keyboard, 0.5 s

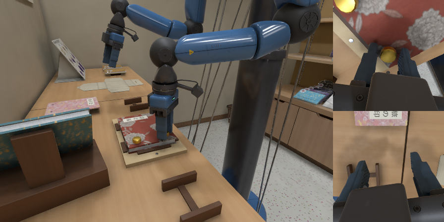R -250 127 817, -29 95 -11, -58 -8 81, 66. L -4 274 474, 0 100 0, 38 0 93, 35. Base. Camera 323, 0 40 92, 100 0 0

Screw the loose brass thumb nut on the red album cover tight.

L> d1 r1 q64
